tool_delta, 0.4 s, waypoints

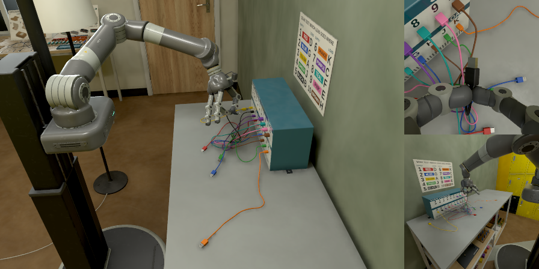R 89 678 1173, 34 86 -38, -70 -4 -71, 0, tips 0 -11 159, 30 115 164, 0 9 162, -30 115 165. Base. Camera 893, -3 55 83, 100 5 0

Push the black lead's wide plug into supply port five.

R472455480517511473500t500505497i500500499m500492495r500500499 B500500500
